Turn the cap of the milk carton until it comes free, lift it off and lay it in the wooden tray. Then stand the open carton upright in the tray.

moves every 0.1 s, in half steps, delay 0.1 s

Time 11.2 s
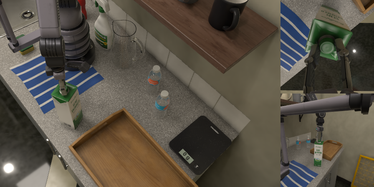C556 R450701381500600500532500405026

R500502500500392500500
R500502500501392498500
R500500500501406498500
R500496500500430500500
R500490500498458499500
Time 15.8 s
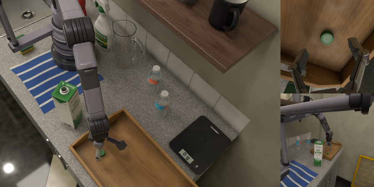C556 R483746346499600498484498401072

R486406514474560502500
R483414518473562501500
R481422521474562499500
R476428525475562495500
R472428531476566489500
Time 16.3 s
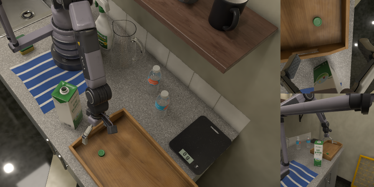C556 R479722350491597478436478426092

R462426542480574484500
R450424553484582477500
R439432565486584474500
R431444574489582473500
R429464577491572477500
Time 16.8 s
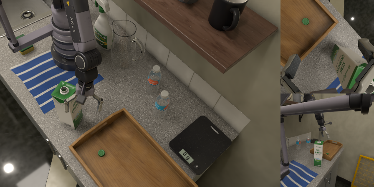C556 R467702362488594468402483488092

R430480576493562481500
R443494563497544486500
R461500544498526492500
R480502523498512496500
hold
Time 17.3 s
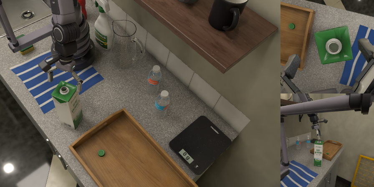C556 R451697380487594468407500536092

hold
hold
R498512499
R497526498502502501500
R498538499
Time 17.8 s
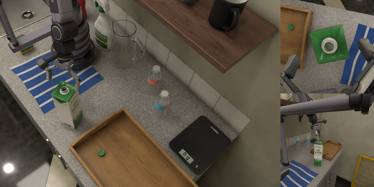C556 R450698380487594468407500538092

R500544500
R502542501501500498500
R501538503
R499532502
R500526500
